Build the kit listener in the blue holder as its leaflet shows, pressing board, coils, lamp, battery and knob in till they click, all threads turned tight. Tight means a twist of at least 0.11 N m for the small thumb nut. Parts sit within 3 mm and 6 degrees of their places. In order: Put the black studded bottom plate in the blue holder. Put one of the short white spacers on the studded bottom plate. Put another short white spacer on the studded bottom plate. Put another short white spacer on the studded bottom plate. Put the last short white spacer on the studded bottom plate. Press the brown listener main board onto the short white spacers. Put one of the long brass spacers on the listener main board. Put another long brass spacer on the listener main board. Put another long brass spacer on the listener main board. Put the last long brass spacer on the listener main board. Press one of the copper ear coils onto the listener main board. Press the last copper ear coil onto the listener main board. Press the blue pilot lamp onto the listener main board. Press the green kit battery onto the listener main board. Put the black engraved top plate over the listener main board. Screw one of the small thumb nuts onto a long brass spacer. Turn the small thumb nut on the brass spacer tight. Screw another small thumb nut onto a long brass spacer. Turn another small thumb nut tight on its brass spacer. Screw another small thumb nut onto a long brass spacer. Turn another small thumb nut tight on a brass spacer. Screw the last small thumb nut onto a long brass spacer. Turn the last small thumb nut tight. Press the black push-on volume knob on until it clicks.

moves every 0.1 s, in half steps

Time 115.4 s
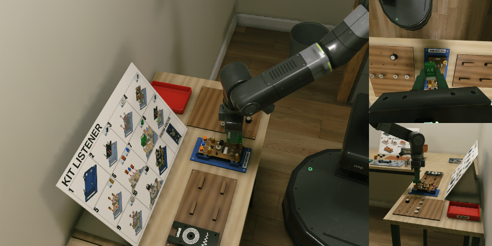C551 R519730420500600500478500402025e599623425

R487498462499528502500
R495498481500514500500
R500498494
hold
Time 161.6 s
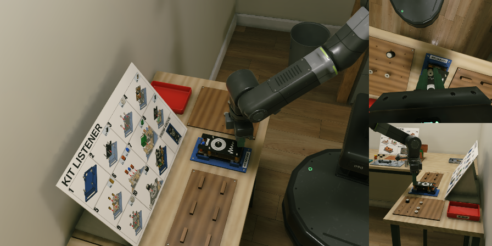C551 R524735420500600500495500400014e599623424

R502498501500616500500
R502498501499616502500
R502498501499616502500
R502498501500616500500
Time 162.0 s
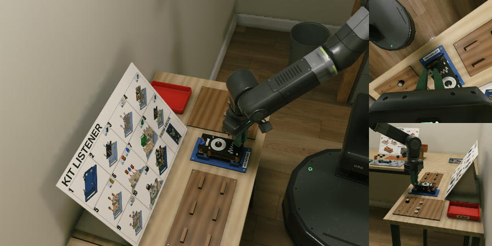C551 R524735420500600500421500439014e600623424

R502498501500616500500
R503498499500618500500
R503498499500592500500
R501498498500544500500
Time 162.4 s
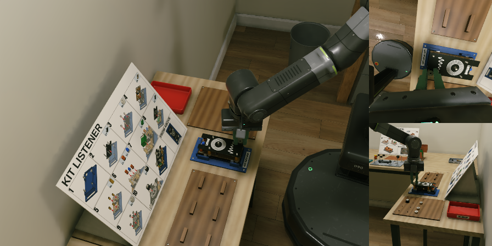C551 R524735420500600500400500508014e599623424

hold
R502500501
hold
R502500501500524500500
R502500501500564500500
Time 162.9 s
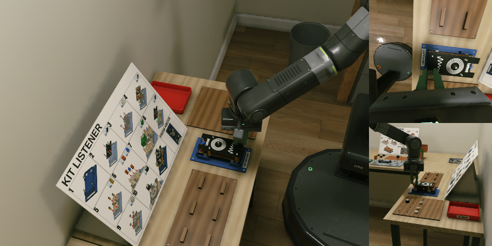C551 R524735420500600500401500511014e599623424

R502500501500570500500
R502498501499540502500
hold
hold
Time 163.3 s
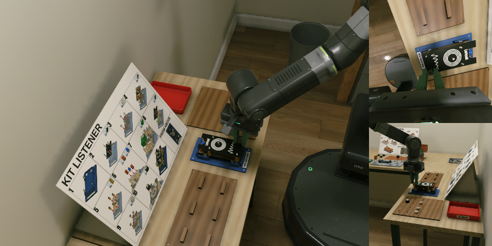C551 R524735420500600499411500546015e600622424

R501498498502500501510
R501498498502500501507
R501498498500500500500
hold
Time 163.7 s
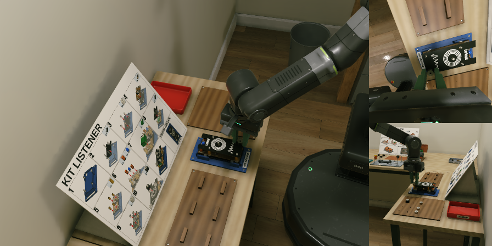C551 R524735420500600500411500546020e600623424

R502500501
hold
hold
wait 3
R502480501
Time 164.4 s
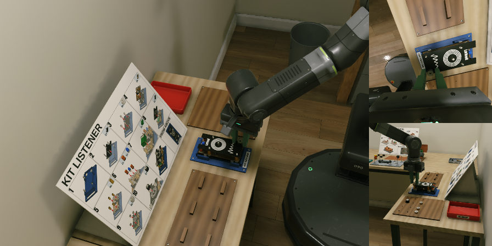C551 R524735420500600500411500546022e599623424

R501464503500496500500
R500462511500478500500
R498472521500458500500
R496486531500438500500
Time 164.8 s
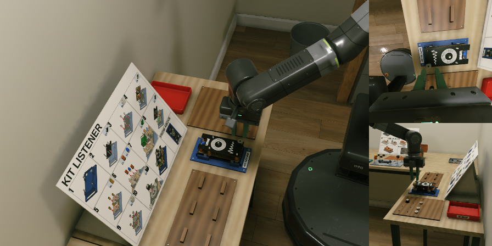C551 R524728424500600500403500525022e602621426

R495498539500426500500
R494504541500420500500
R492506540500418500500
R493506538500418500500
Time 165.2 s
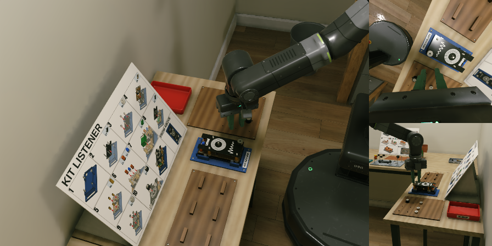C551 R522729431500600500404500473022e601621429

R494504541500420500500
R494504541502420501500
R492504540502418501500
R492504540500418500500
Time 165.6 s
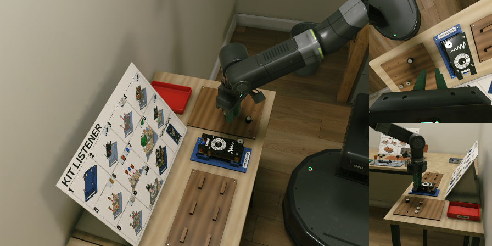C551 R520730441500600500443500418022e598622432

R495504539500420500500
R495506539500420500500
R493506538500418500500
R492504540500418500500
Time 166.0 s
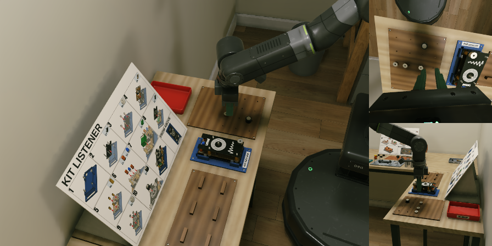C551 R518732450500600500501500400022e595624436

R494506541499420502500
R496516537501426503500
R496528531502438501500
R498534516501462498500
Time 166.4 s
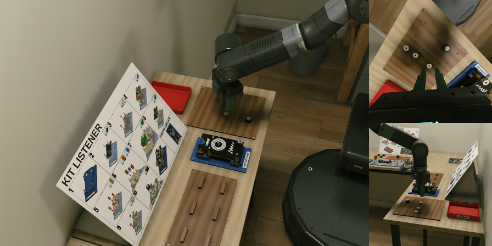C551 R517736457500600500546500411022e592626439

R500534506500484500500
R502522501
hold
hold
hold
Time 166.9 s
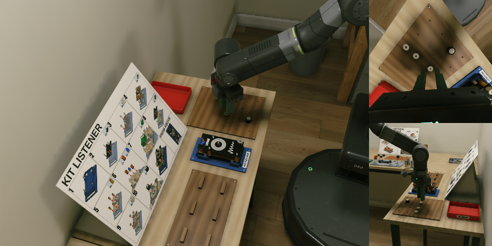C551 R516741458500600500552500415022e589628439

R502498501500498500500
hold
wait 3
R501500498
hold
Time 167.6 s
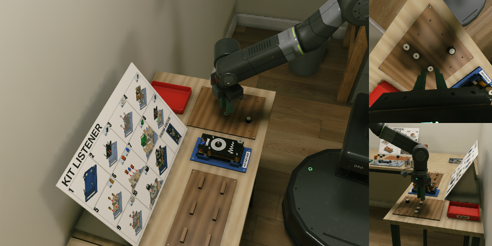C551 R516741458500600500553500415022e589628439

hold
hold
R501514498
R501528498
R503532499
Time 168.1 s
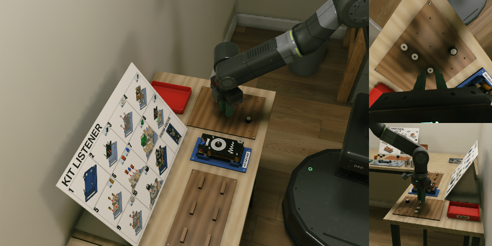C551 R516744458500600500553500415022e588629439

R503524499
R503514499
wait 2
R502498501500500500478
hold
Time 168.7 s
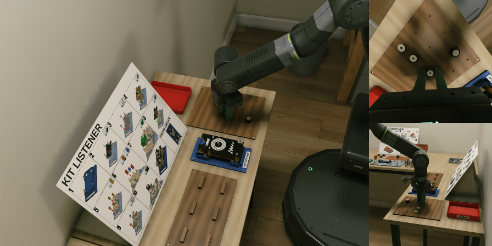C551 R516747458500600500553500415022e586630439

hold
hold
hold
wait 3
R503480499
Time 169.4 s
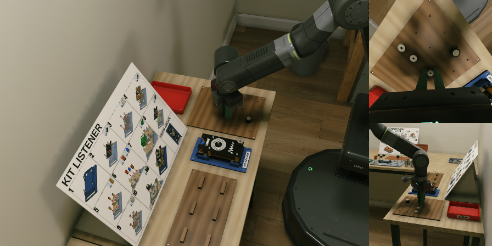C551 R516747458500600500553499415015e586630439

R501460498
R500436496502492501500
R496424488500480500500
R493440475500456500500
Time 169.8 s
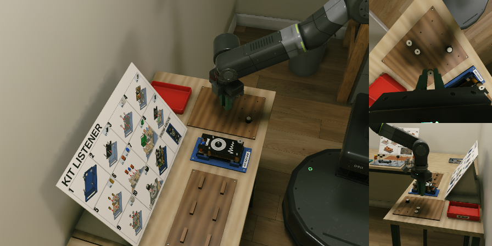C551 R516733456500600500562500422015e592626439

R489470463500434500500
R485488457500424500500
R485496457500422500500
R484498455500420500500
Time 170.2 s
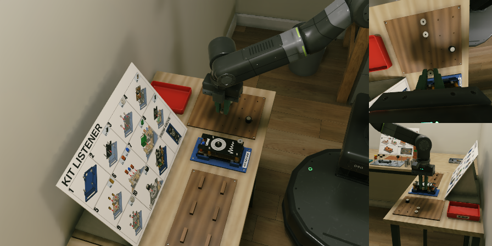C551 R513731448500600500592500461015e592626435

R486500455500420500500
R486500455499420502500
R485498457499420502500
R485498457500420500500
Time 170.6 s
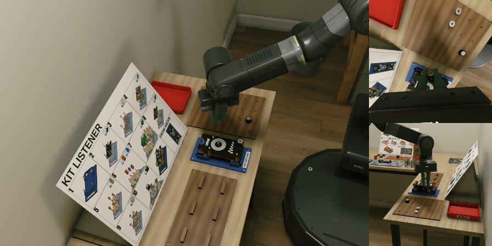C551 R509731437500600500596500529015e590627431

R486500455500420500500
R486500455500420500500
R485498457500420500500
R485498457497420501500
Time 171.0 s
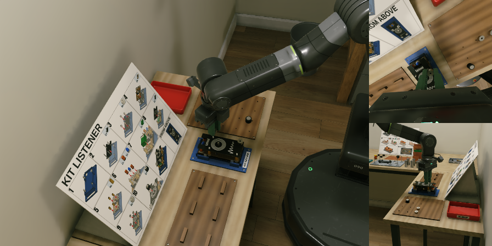C551 R505731427500600500562500578015e588629426

R488498456497420501500
R487498458500424500500
R488498461500428500500
R489498469499444502500
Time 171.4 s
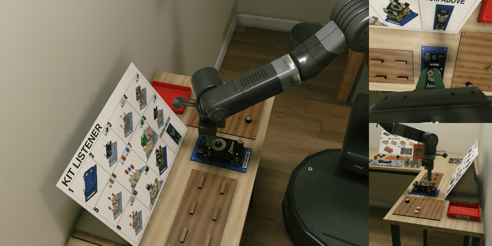C551 R502731418500600500511500599015e585632422

R495498481499462502500
R499498491500480500500
hold
hold
hold
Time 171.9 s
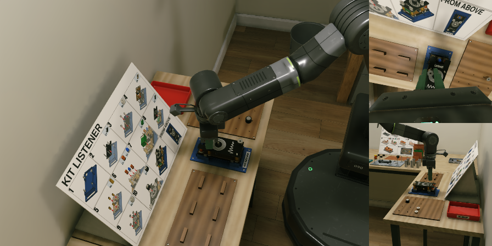C551 R501731417500600500498500600015e585632421

hold
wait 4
R501508503
R501516503
R502516501
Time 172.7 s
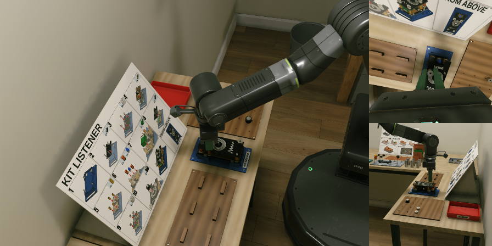C551 R501734417500600500499500600015e584633421

R503512499500508500500
R502506501500550500500
R502500501500594500500
R502498501500614500500
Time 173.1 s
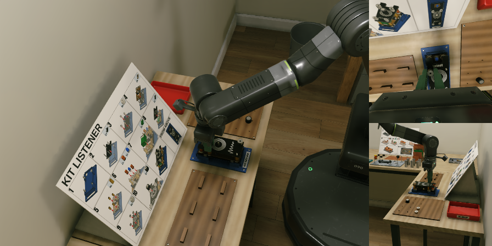C551 R501735417500600500545500589015e583633421

R502498501500618500500
R502498501500618500500
R502498501500618500500
R502498501500620500500
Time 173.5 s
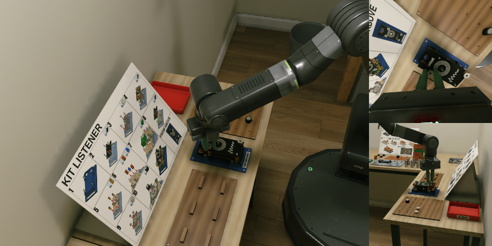C551 R501735417500600500598500521015e583633421

R502498501500620500500
R502498501500618500500
R502498501500618500500
R502498501500620500500
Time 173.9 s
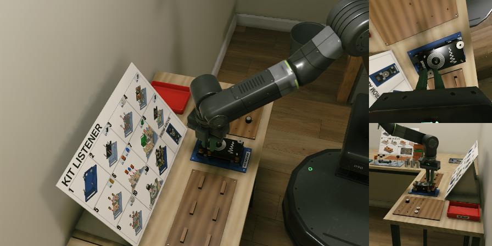C551 R501735417500600500577500437015e583633421

R502498501500620500500
R502498501500618500500
R502498501500618500500
R502498501500618500500
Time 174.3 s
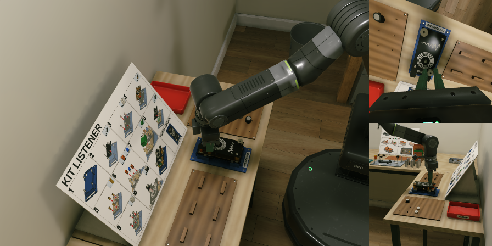C551 R501735417500600500499500400015e583633421

R502498501500620500500
R502498501500620500500
R502498501500618500500
R502498501500618500500
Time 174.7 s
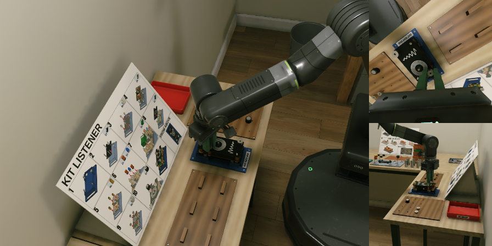C551 R501735417500600500428500430015e583633421

R502498501500620500500
R502498501500620500500
R502498501500618500500
R502498501500618500500
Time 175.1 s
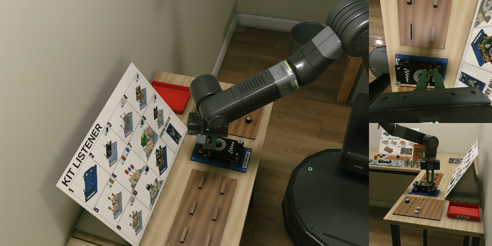C551 R501735417500600500403500524015e583633421

R502498501500618500500
R502498501500618500500
R502498501500612500500
R502498501500570500500
